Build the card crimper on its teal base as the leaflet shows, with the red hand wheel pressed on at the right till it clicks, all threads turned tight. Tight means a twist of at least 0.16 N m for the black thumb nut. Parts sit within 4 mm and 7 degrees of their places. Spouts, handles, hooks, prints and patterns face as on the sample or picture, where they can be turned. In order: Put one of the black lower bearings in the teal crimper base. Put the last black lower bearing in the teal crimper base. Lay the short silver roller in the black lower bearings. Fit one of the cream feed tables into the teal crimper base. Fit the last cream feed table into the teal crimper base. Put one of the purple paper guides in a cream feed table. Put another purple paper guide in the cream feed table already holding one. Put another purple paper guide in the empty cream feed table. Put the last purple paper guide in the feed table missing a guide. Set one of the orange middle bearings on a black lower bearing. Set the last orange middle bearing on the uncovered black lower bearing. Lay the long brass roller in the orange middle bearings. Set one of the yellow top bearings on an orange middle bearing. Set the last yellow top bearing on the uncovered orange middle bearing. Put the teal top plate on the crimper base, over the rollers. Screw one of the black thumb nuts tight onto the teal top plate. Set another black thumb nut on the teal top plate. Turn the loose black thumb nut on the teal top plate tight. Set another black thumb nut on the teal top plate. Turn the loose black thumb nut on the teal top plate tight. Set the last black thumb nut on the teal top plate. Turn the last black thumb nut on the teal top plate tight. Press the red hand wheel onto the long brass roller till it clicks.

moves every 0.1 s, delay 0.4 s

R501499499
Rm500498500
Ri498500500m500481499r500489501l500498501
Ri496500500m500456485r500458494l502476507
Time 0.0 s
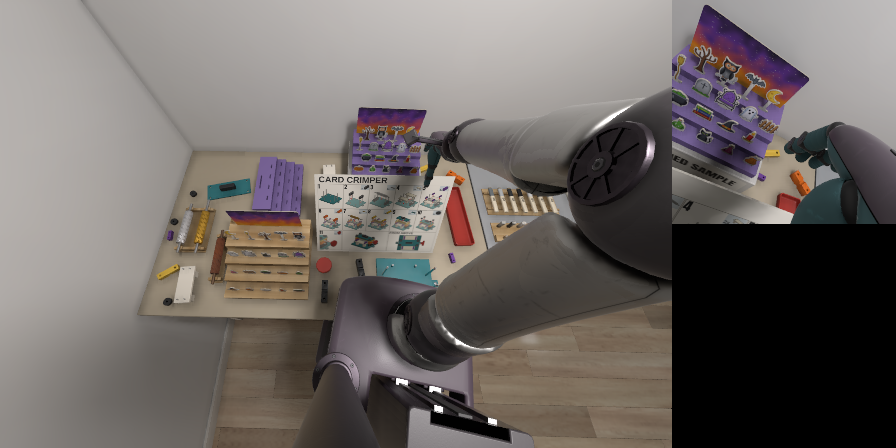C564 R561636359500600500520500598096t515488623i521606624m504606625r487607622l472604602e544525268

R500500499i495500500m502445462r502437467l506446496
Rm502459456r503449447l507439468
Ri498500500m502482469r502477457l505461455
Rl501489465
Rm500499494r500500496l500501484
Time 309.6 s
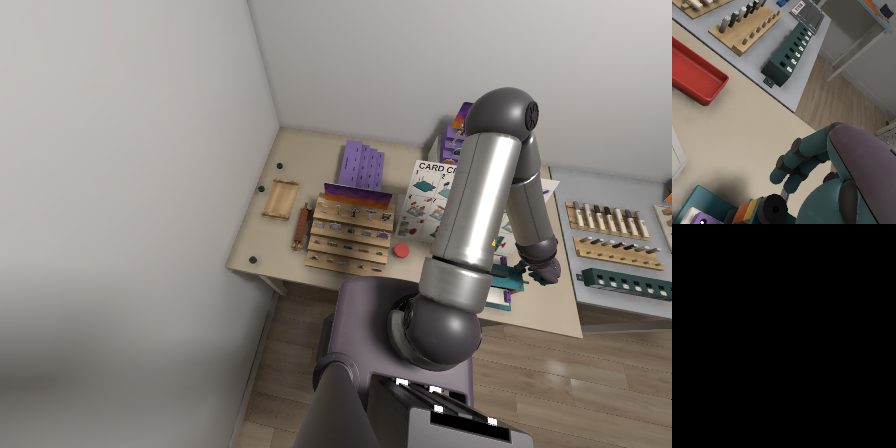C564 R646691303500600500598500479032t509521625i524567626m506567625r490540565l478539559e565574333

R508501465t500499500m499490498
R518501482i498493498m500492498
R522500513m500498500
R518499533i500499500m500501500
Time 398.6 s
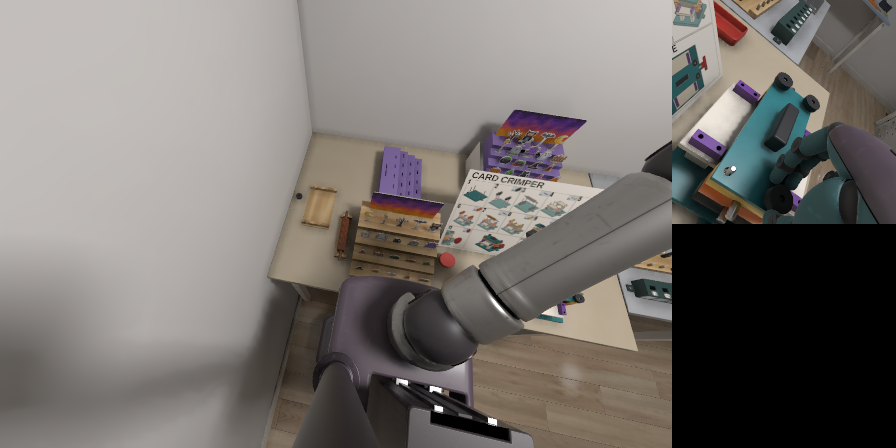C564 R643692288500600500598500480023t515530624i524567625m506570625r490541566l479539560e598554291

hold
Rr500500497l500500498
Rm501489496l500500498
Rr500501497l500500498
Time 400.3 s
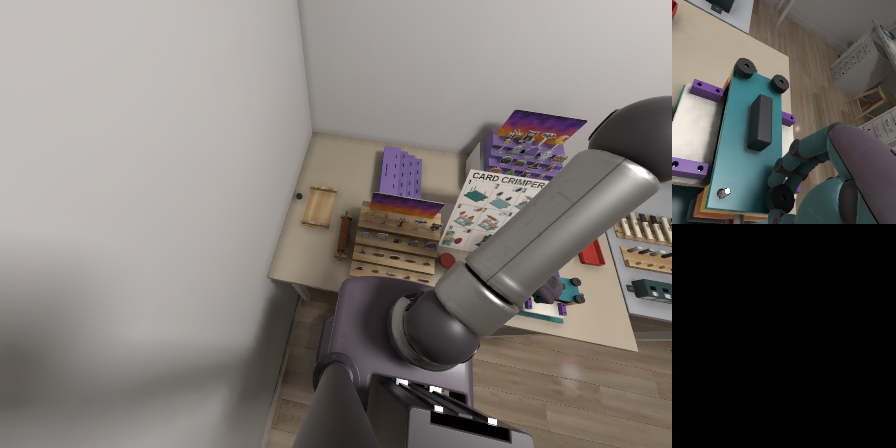C564 R643692288501600501581500441016t510533623i524561624m507565624r490542556l478542551e591557303

R497499496500529501500
R497499497500522501500t517530487
R497499498500517501500
R498499498500515501500t518530487
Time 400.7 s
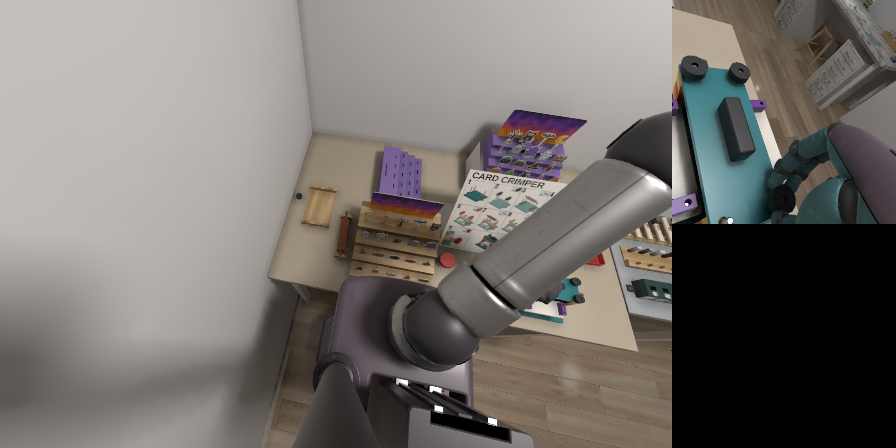C564 R643692288501600501550500414015t508533623i524560624m506566624r490543556l478542551e596558299

R499499499500498500500
Rt519530486i497486495
hold
R501499500
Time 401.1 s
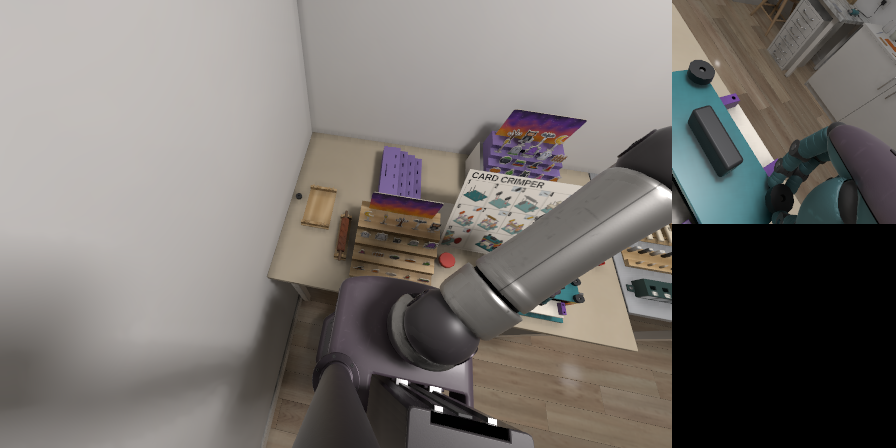C564 R643692288501600500526500403015t507533623i524561625m506565624r490543556l478542551e599560297

Rt518530486i496484494m500490495
R500500499
hold
Rt519530486m500490496
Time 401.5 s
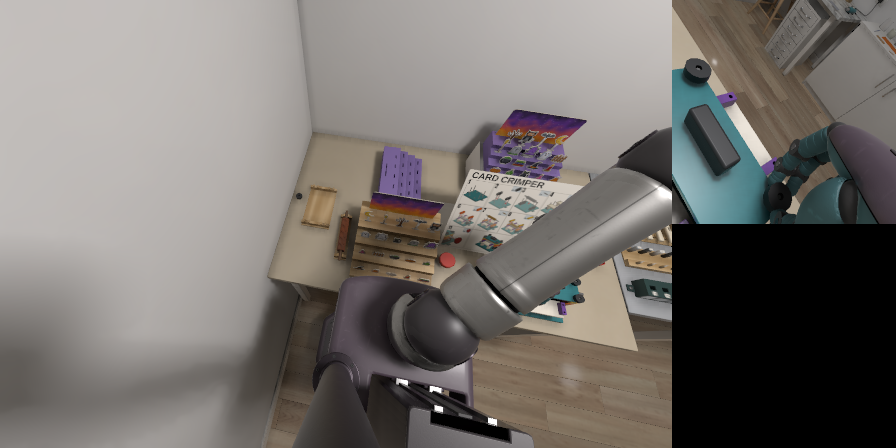C564 R643692288500600500527500404015t510533623i525563625m505564624r490543556l478542551e600560297

hold
Rt514527489i497485495m500492497
Rt507512497i498494498m500497499
Rt499500500i500501500m500501500
Rt499497500i500503500m500503500
Rt501496500i500505500m500504500
Rt503492500i500505500m500507501r500498504l500499503
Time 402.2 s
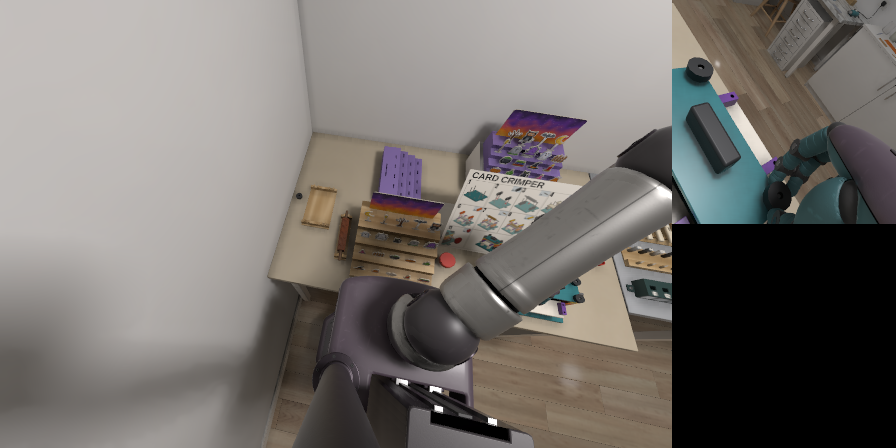C564 R643692288501600500528500404016t512533623i524564625m505564624r490543556l478542551e600560297

Rt505492500i499503500m501506501r500499503
Rt504496501m501501501r500498507l501498506
Rr500500504l500499504
Rr500499503l500500503
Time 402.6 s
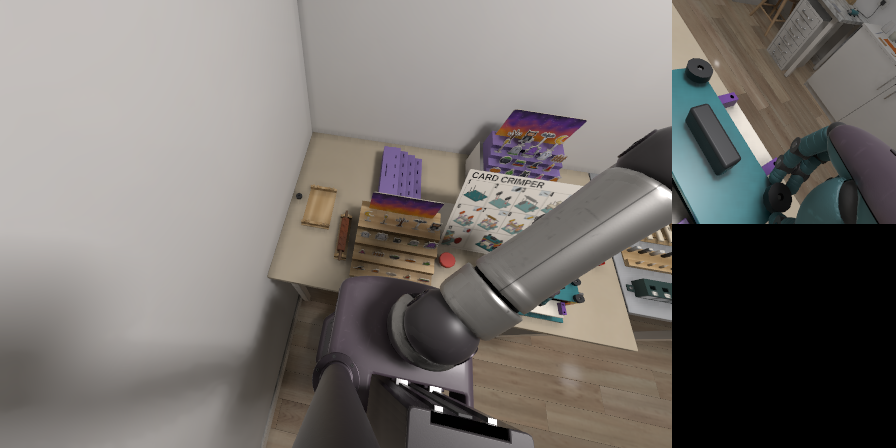C564 R643692288501600500528500404022t510530624i524567625m505567624r490543556l478542551e599560297

R499499499r500500502l500500502
hold
Rr500500502
Rr500500502l501500501
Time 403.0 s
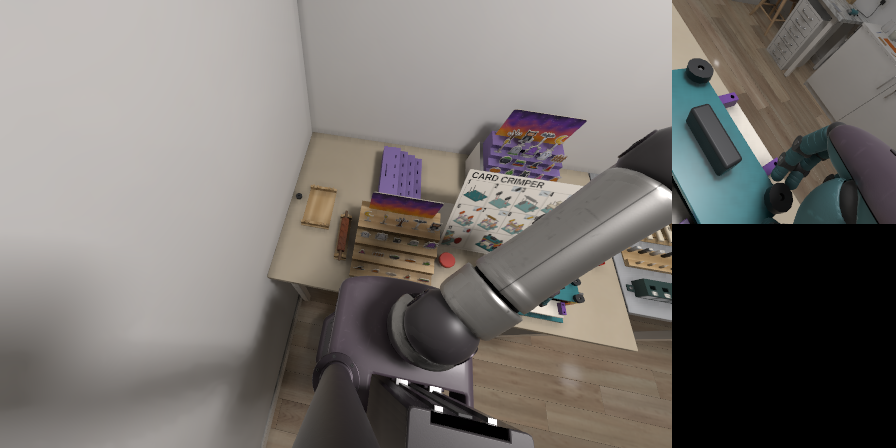C564 R643692288501600500528500404032t514523624i524570625m506570625r490541562l478540556e599560297

hold
hold
Rl500499501
hold
R499499498
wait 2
R499493499
R498486500500499500500
R487476506500493499500
R473469513501487499500
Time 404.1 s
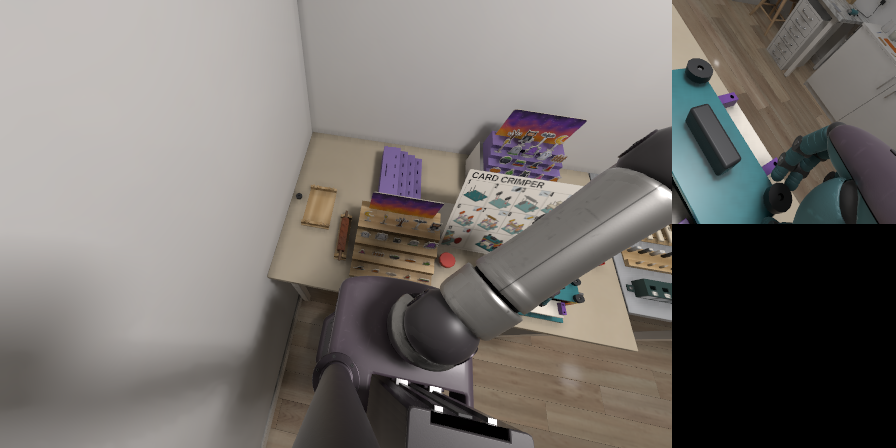C564 R643692288500600500528500404031t515524625i524570625m506570625r490541565l479539560e599560297

R459463521501480498500
R451460525501476498500
R447458526501474498500
R445458526501474498500
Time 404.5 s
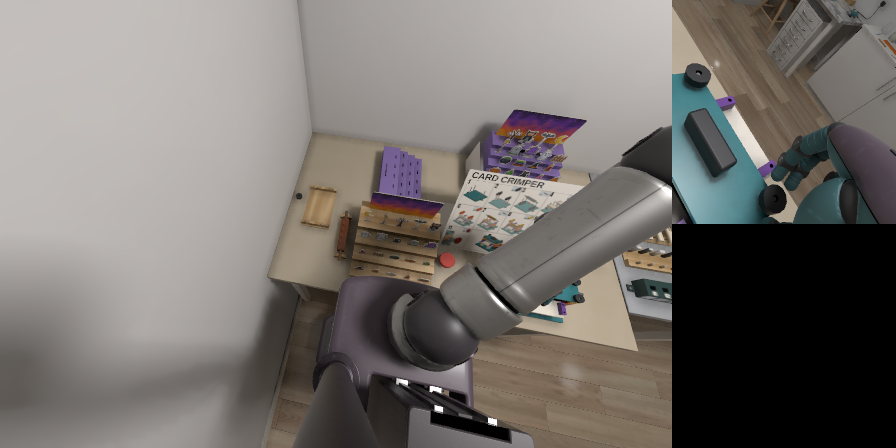C564 R642689288501600500529500404031t515524625i524570625m506570625r490541565l479539560e598557296

R445458527501474498500
R445458526501473499500
R446458527501473499500
R446458526501473499500
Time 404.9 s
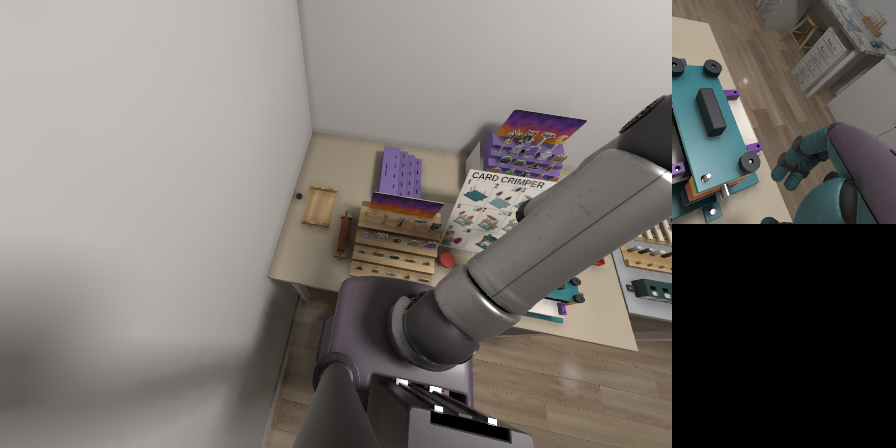C564 R629677295502600502550500413031t515524625i524570625m506570625r490541565l479539560e584545295

R446458526502473499500
R446458526502473499500
R446460526502473500500
R447462526502473500500
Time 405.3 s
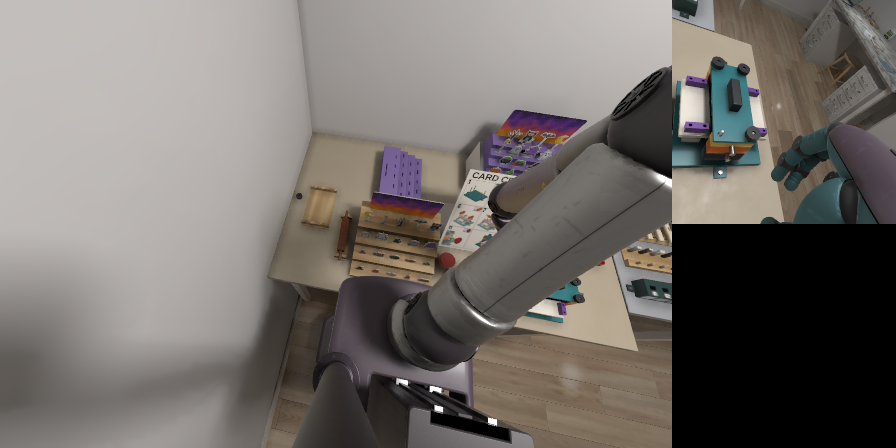C564 R613664304504600504572500431031t515524625i524570625m506570625r490541565l479539560e567534287

R447466526502473500500
R447470527502473500500
R447474527502473500500
R447478528502473501500
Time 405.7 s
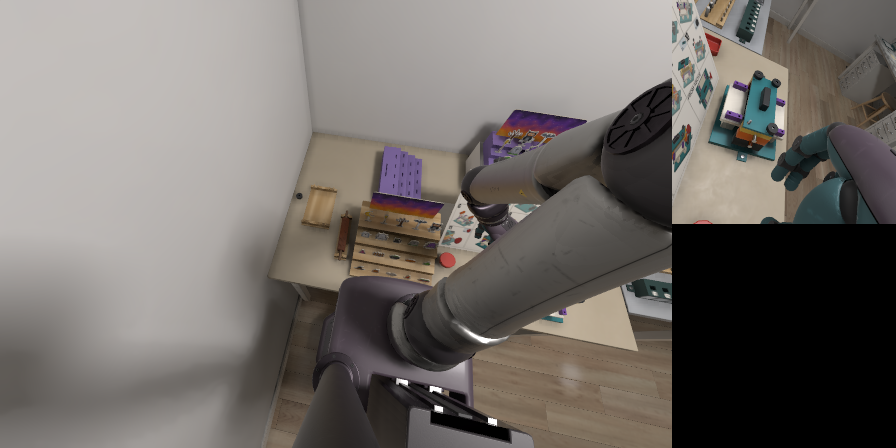C564 R596651313504600506589500454031t515524625i524570625m506570625r490541565l479539560e553526274

R447482527502473501500
R447486528502473501500
R447490527502473501500
R447494528502473501500
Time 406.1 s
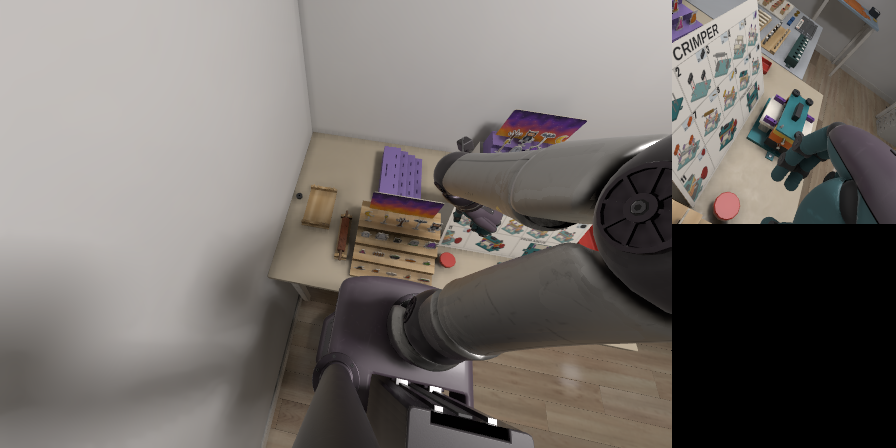C564 R580641322502600509598500481031t515524625i524570625m506570625r490541565l479539560e544524261

R447499528502473501500
R447503528502473501500
R447508528502474501500
R448511528502473501500
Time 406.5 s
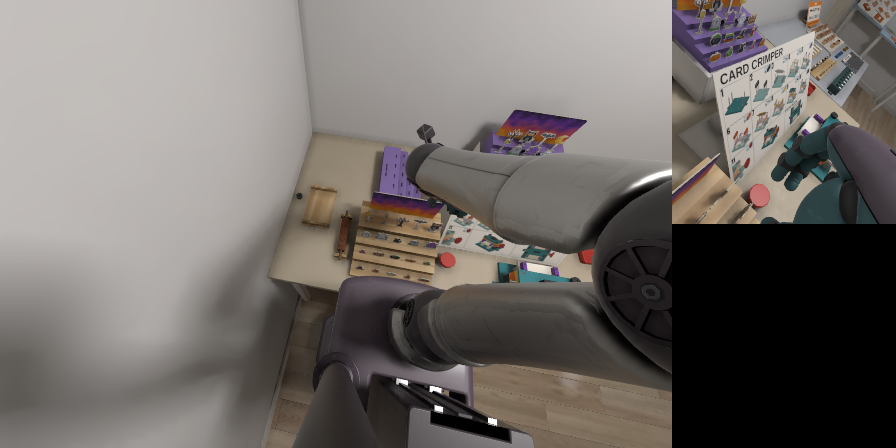C564 R563636331499599511599500510031t515524625i524570625m506570625r490541565l479539560e541524256

R448516527502473501500
R447520528502473501500
R447525527502473502500
R447530527502473502500
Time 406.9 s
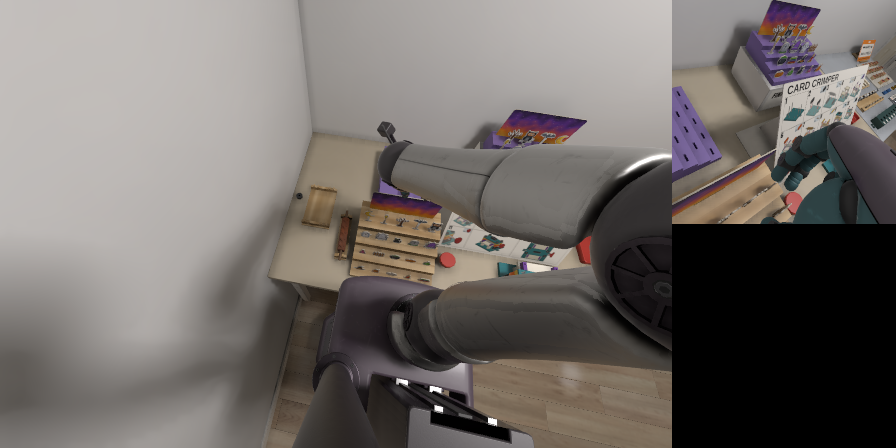C564 R547636340495599512593500538031t515524625i524570625m506570625r490541565l479539560e543524259

R447534528502473502500
R448538528502473502500
R448542528502474502500
R448546527502473502500
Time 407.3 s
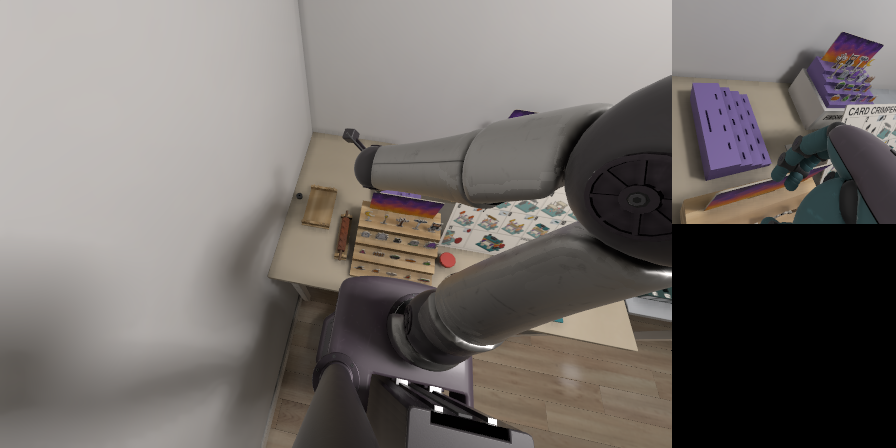C564 R531642349491599511578500562031t515524625i524570625m506570625r490541565l479539560e544525272

R448548527502473502500
R449549527502473502500
R449549527501474503500
R449549528501474503500
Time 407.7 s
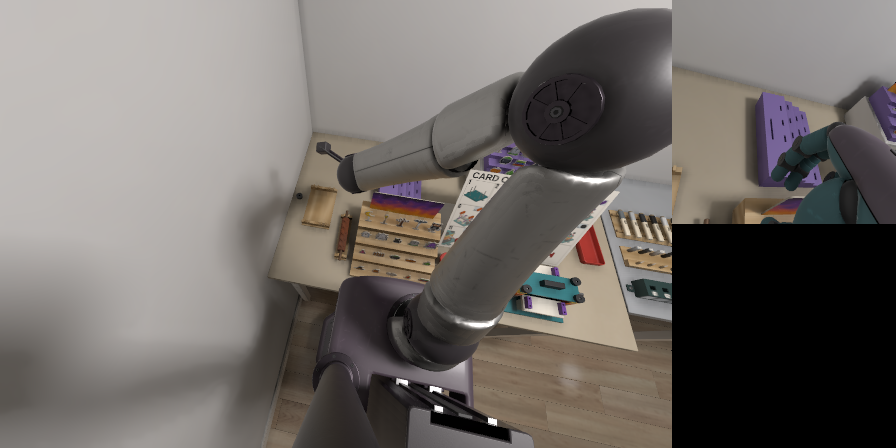C564 R514653357486599509557500582031t515524625i524570625m506570625r490541565l479539560e544531291

R449549528501474503500
R449549529501473502500e492556550
R449549529501473502500
R449549529501473502500
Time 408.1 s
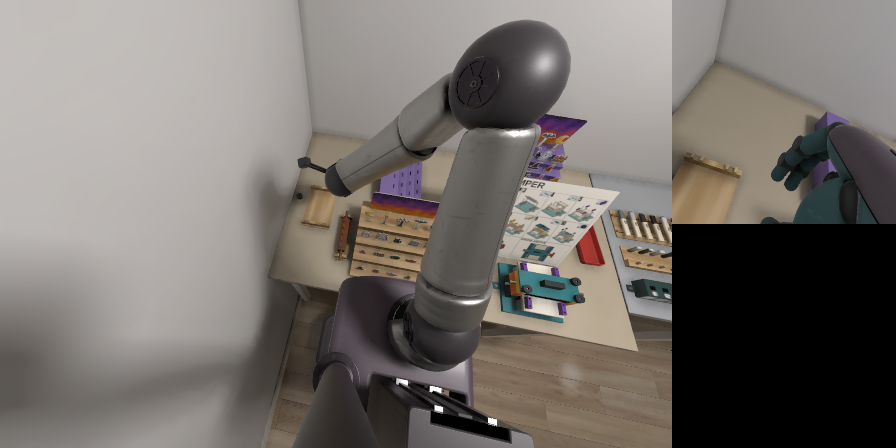C564 R498668366482598506532500595031t515524625i524570625m506570625r490541565l479539560e540543311

R452547527501475502500
R456543525501477502500
R466534520500482502500
R476524515500487502500
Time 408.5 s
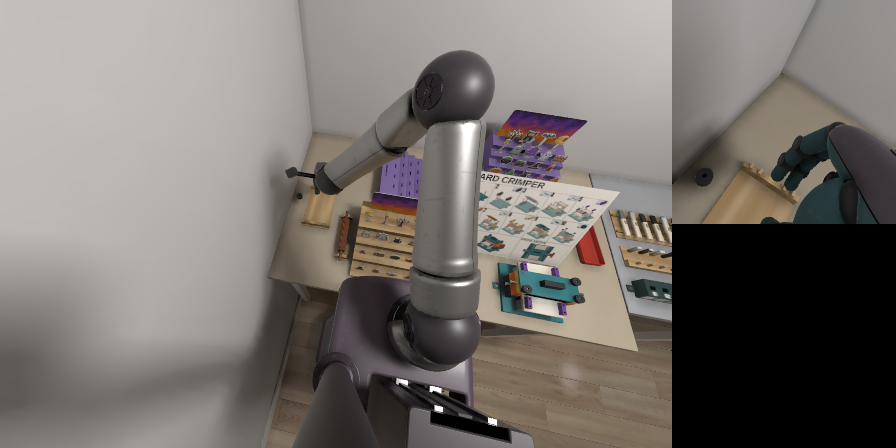C564 R481683375479598500504500600031t515524625i524570625m506570625r490541565l479539560e537559327

R487513509501492501500
hold
R498501501
hold
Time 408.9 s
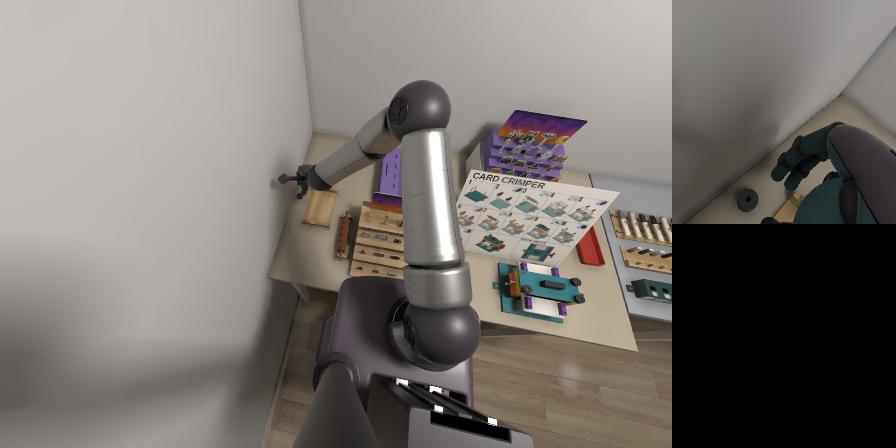C564 R467697382478597495478500598031t515524625i524570625m506570625r490541565l479539560e533575336

hold
hold
hold
hold
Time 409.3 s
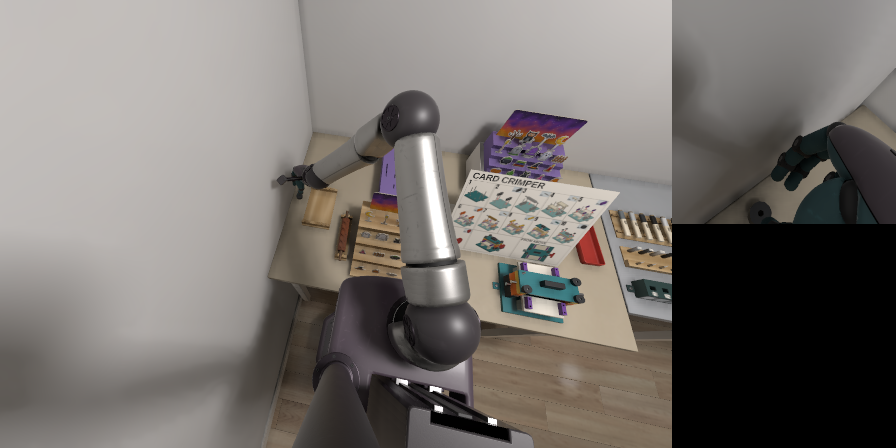C564 R463701385477597494472500596031t515524625i524570625m506570625r490541565l479539560e532580338

R502499499
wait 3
R501503499t500498500i500502500m500502500
R501509499
R501519499
R501527499499500501500
R501531499
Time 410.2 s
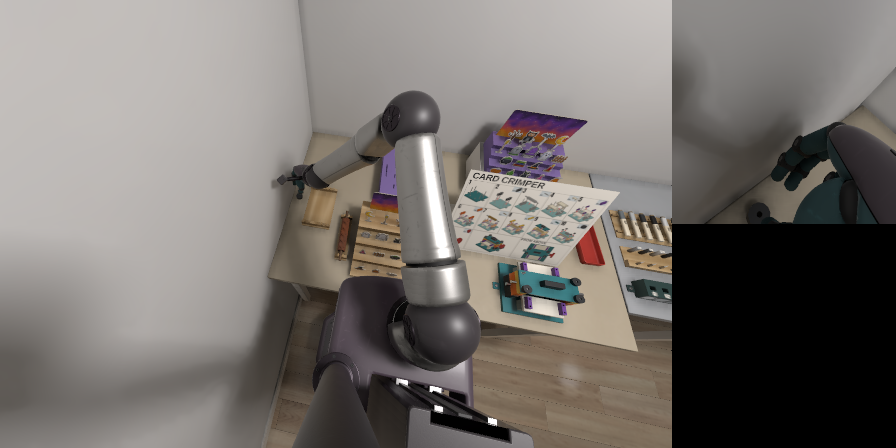C564 R463701385477597494472499596031t515524625i524570625m506570625r490541565l479539560e532580338

R500530499
R500524499
R500518499
hold
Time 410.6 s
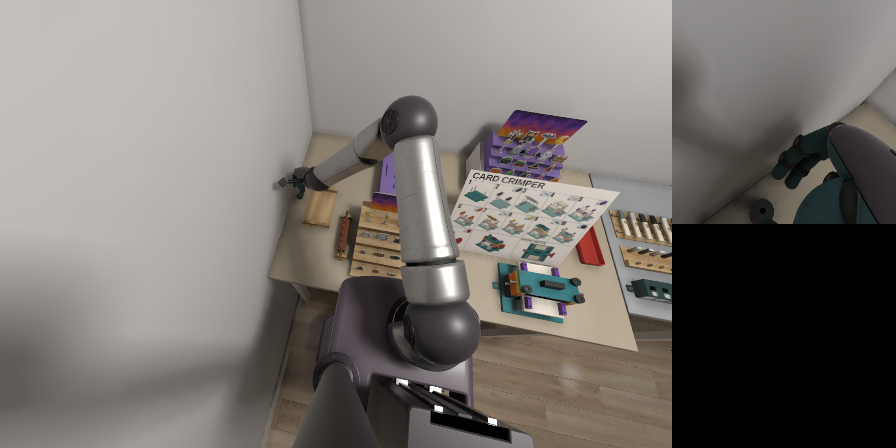C564 R463705385477597494472500596035t514522625i524572625m506571625r490541565l479539560e532584339

R501505499
hold
hold
hold
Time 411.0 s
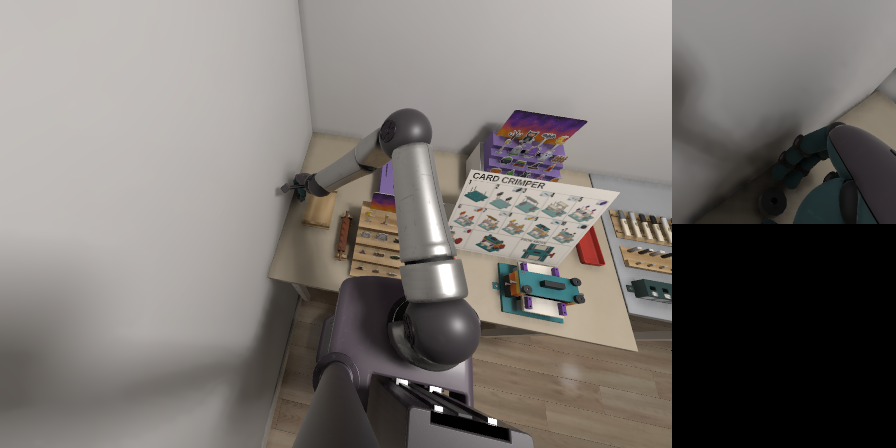C564 R463714385477597493472500596035t514522625i524572625m506572625r490541565l479539560e533593342

Rt501507500i500496500m500496500
hold
Ri500496500m500496500
Rt500505500i500495500m500496500
Rt500505500m500496500
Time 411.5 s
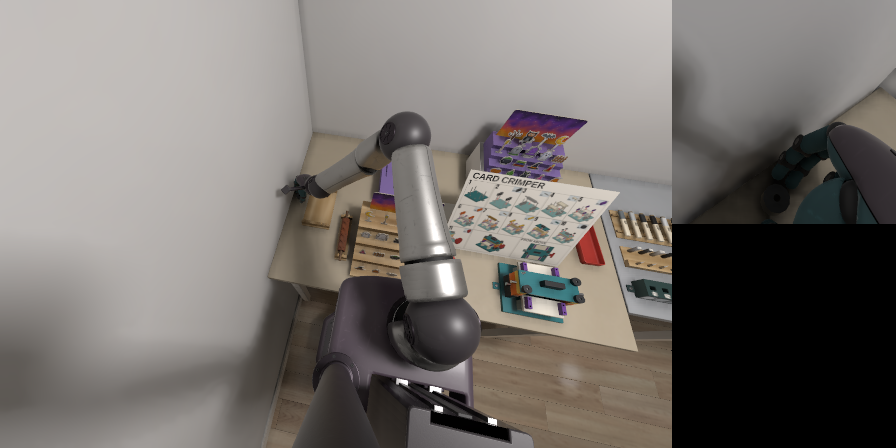C564 R463715385477597493472500596035t514522625i524572625m506571625r490541565l479539560e533594342

Ri500495500m500496500
Rt500499500i500501500m500496501
Rt500504499i500498500m500499500
Rt501510497i499496499m500499499r500500499l500500499
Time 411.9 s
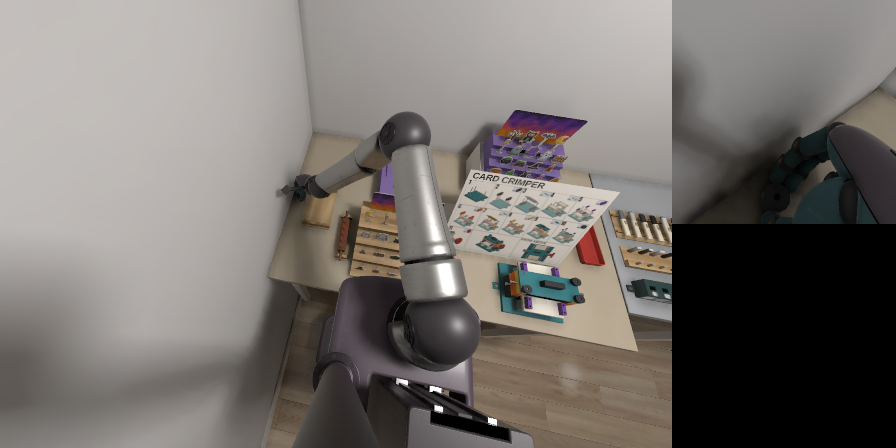C564 R463715385477597493472500596023t515529625i524567625m506567625r490541565l479539560e533594342

Rt501514496i499494498m500497498r500500497l501500497
Rt501510497
Rr500500497l501501497
Rr500500497l501501497
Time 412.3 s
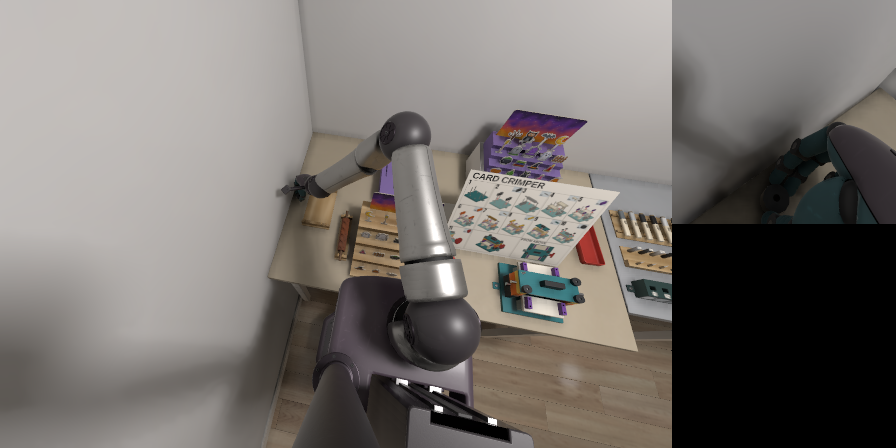C564 R463715385477597493472500596021t515529625i524566626m506564626r490541565l479539560e533594342

hold
Rr499500497l500500498
hold
Rr500501497l500500498
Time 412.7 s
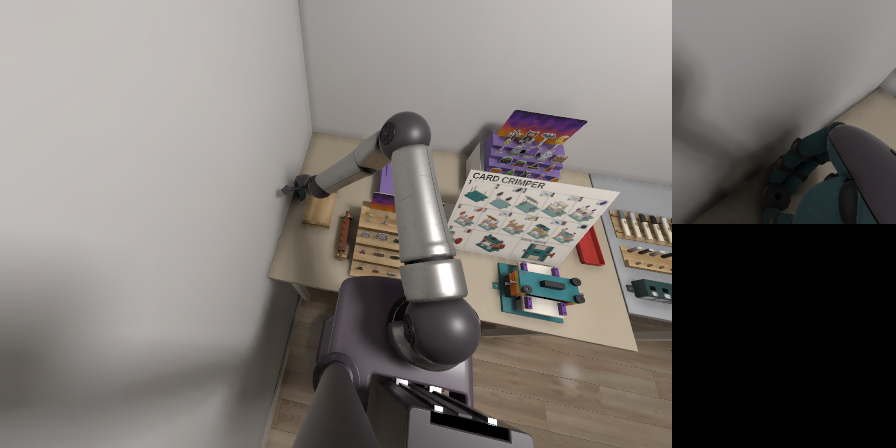C564 R463715385477597493472500596019t515531624i524566625m506564625r490541562l479539557e533594342

R501498499
R501493499
R501484499r499501499l500501499e500487497
R502468498e499472493
R504453497e499456487
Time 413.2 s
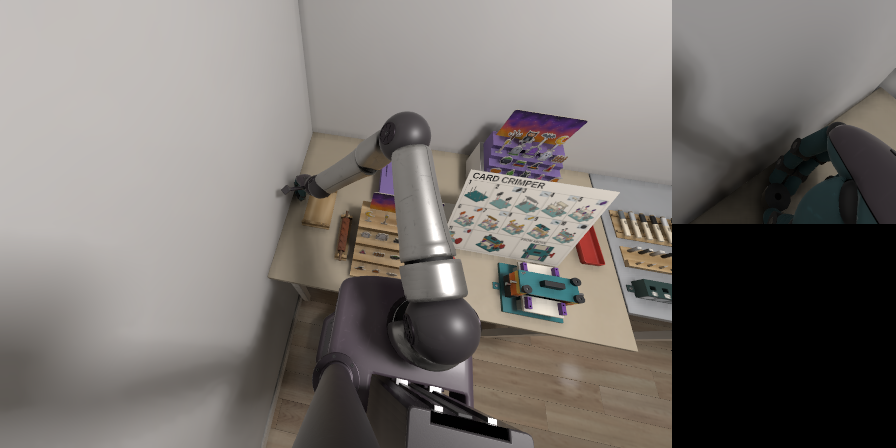C564 R463715385477597493472500596019t515531624i524565625m506564625r490541559l479540553e533594342

R510440495r500501499l500501499e502443481
R517433492e507436475
R527432487
R536436482
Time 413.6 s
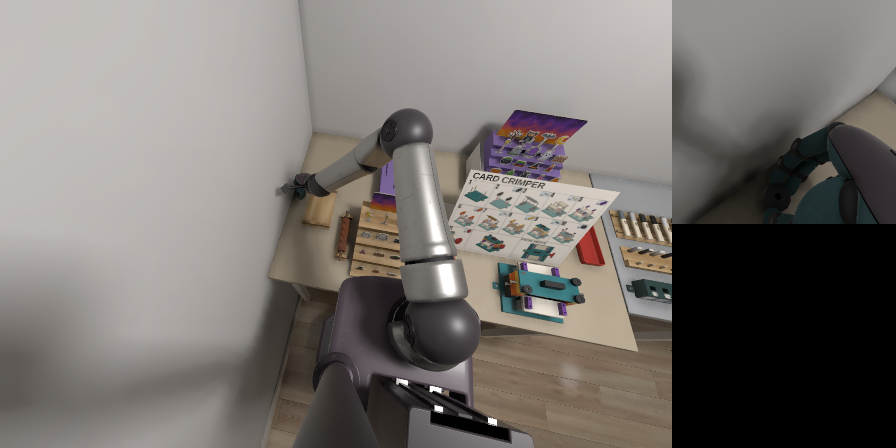C564 R463712385477597493472500596019t515531624i524565625m506564625r490542557l479541552e534591341

R546444477t501510497m500495498
R554452474i499494499
R560460471500499500500
R563465470
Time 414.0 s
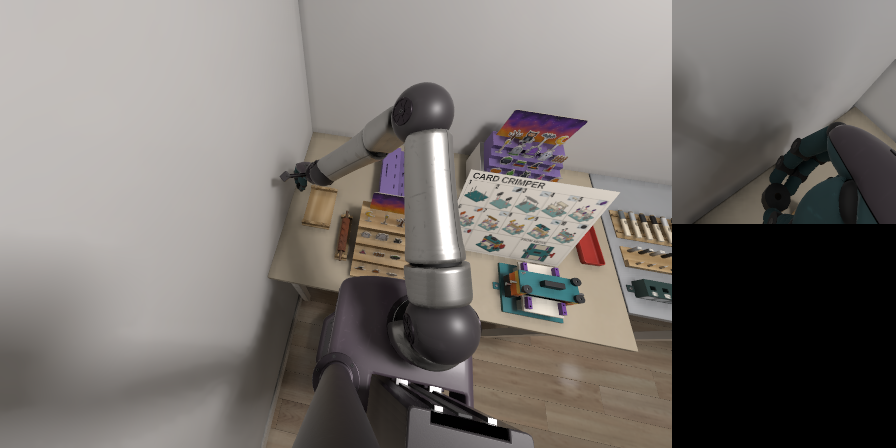C564 R467693383477597493472500596019t515531624i524565625m506564625r490543556l478542551e536573335

R565469469
R565470468
R566471468
R566471468
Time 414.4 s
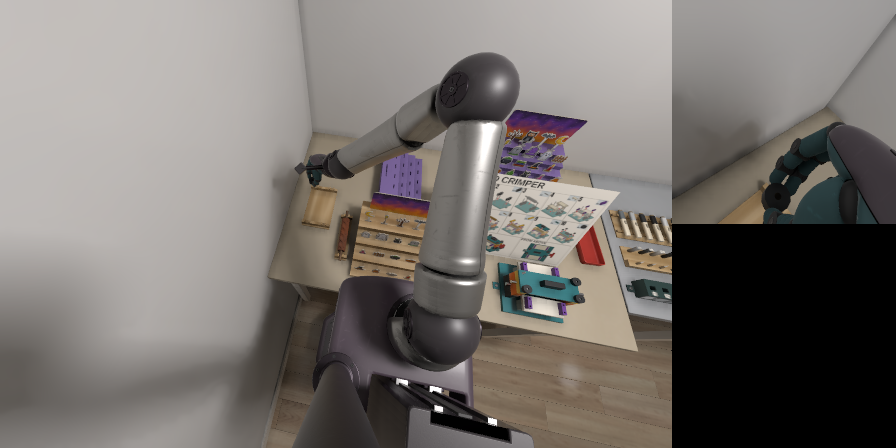C564 R482677376476597493472500596019t515531624i524565626m506564625r490543556l478542551e549557325

R567473468
R567475468
R568477468499499500500
R568480467
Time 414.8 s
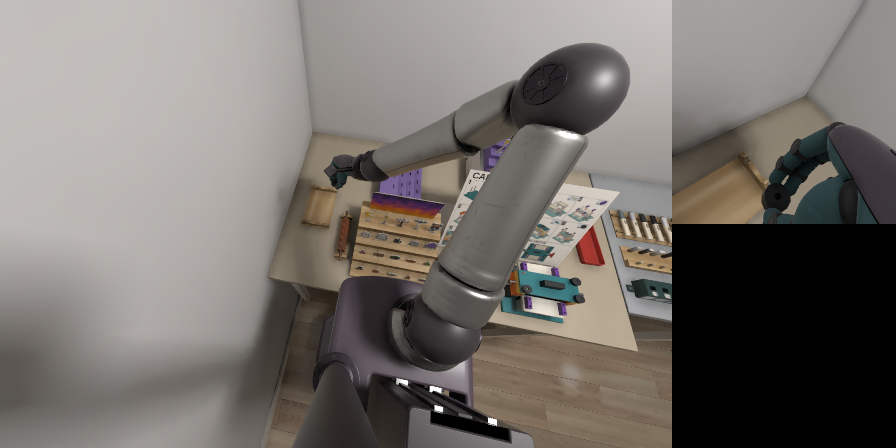C564 R502667367477597494471499596019t515531624i524565626m506564625r490543556l478542551e566548312

R569483467
R570486466e529498432
R570489467
R570493466500499500500
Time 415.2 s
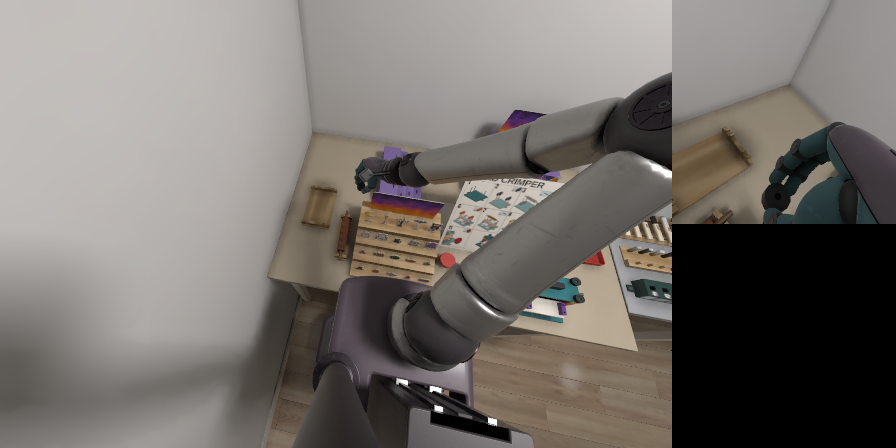C564 R522659358477597493471499596019t515531624i524565626m506564625r490543556l478542551e580542293

R570497467
R571500467
R571504467t502508498
R570507466t502507499i499495499m500496499
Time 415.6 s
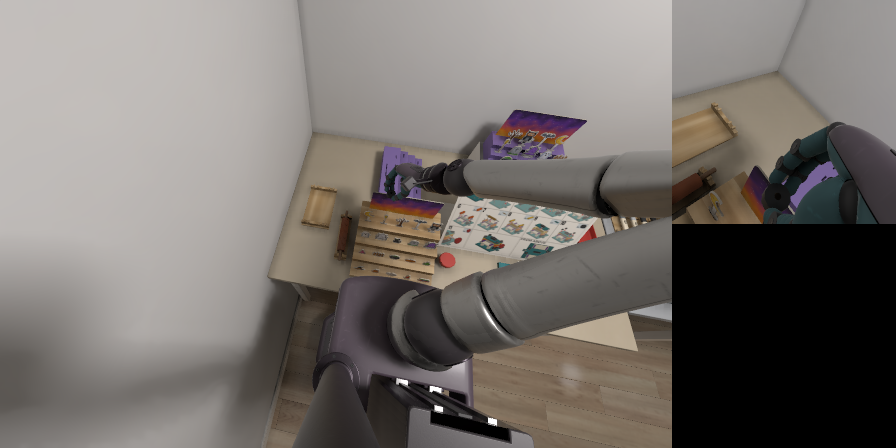C564 R543655348477597493470500595019t515531624i524565626m506564625r490543556l478542551e590540272

R569510466m500497499
R569514467r500500501l500500501
R568517468
R568520468
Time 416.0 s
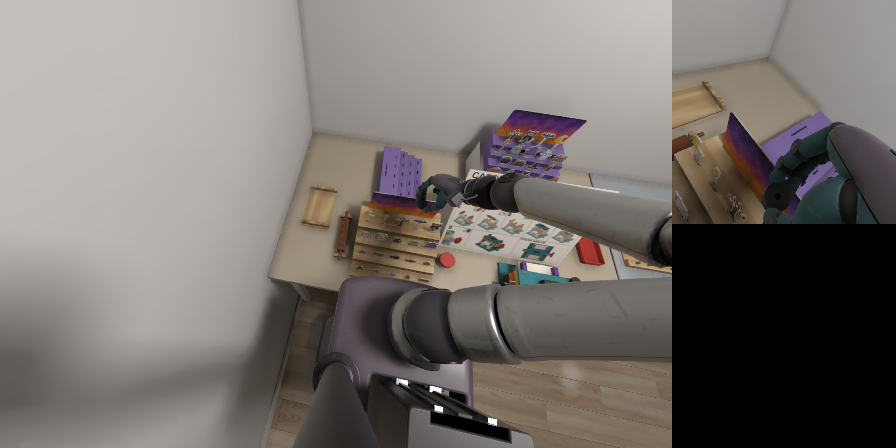C564 R564654338476597493470500595019t515531624i524565626m506564625r490543556l478542551e596543255

R567523468500499499500
R566525468
R565527469
R565528469
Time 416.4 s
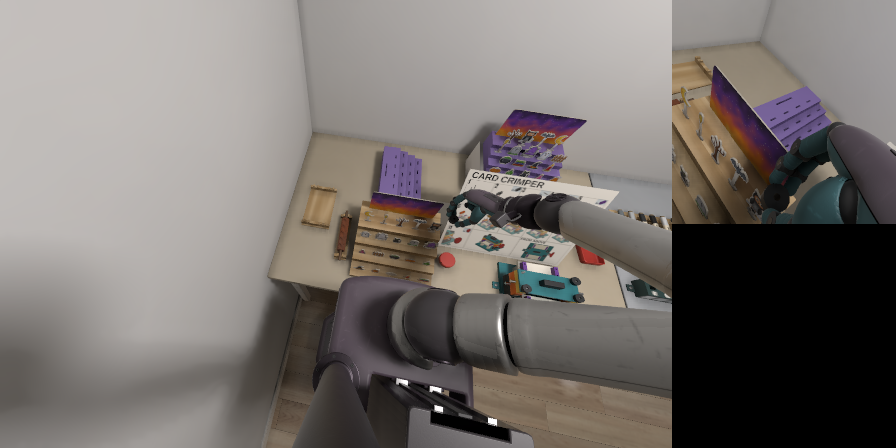C564 R586658329476597493470499595019t516531625i524565626m506564625r490543557l478542552e601549243

R564528469
R564528469
R564528469
R564527470t500508498
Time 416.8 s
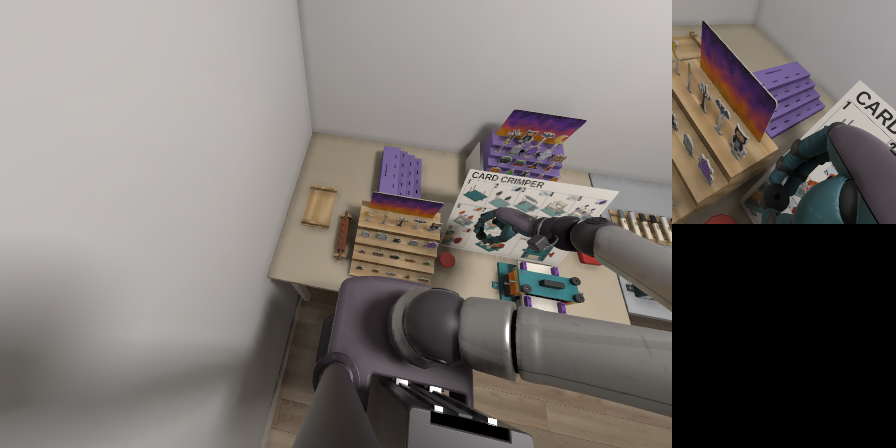C564 R606665319477597493469499595019t516531625i524565626m506564625r490543557l478542552e607557236

R561526471
R555524474499499500500
R540522481
R524519488
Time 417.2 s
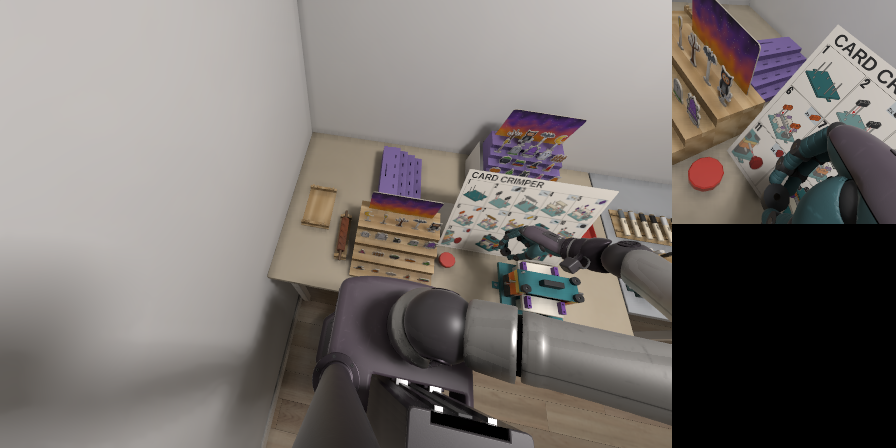C564 R626674310477597493469499595019t516531625i524565626m506564625r490543557l478542552e613568233

R510514494
R504507497500500499500
R500503499
hold
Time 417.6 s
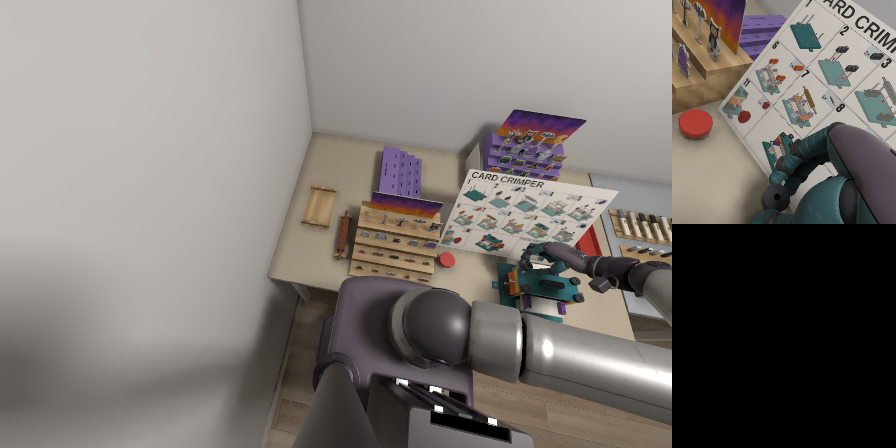C564 R644682301476597493468500595019t515531625i524565626m506564625r490543557l478542552e618579232

hold
hold
hold
hold
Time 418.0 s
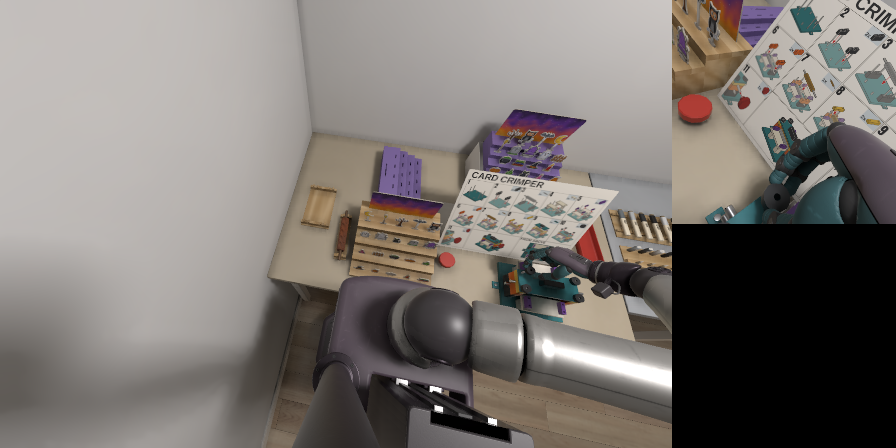C564 R647685300477597492468500595019t515531625i524565626m506564625r490543557l478542552e619582233

R498499501
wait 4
R498501500
R498503500
R498505501
R498506501
R499506501
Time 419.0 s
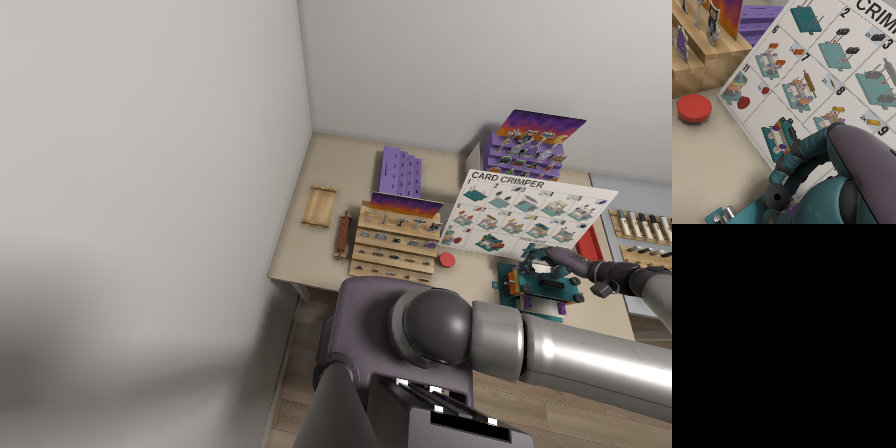C564 R647685300477597492468500595019t515531625i524565626m506564625r490543557l478542552e619582233

R499505500
R499505500
R499505500
R499505500
